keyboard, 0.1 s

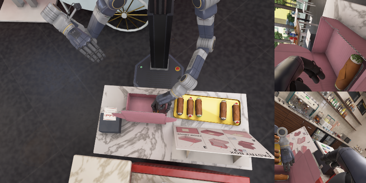R -265 765 466, 32 91 -27, 69 -42 -59, 96, tips 15 -12 123, 21 106 124, 4 106 125, -13 107 122, -28 104 102. L 33 1094 269, -11 79 -60, 99 4 -13, 43, tips 15 -18 124, 24 -76 126, 6 -76 125, -10 -40 66, -21 -39 59. Base. Camera 1195, -9 94 33, 100 10 0

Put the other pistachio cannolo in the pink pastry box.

L> d22 f1 s5 k1 e1 j1
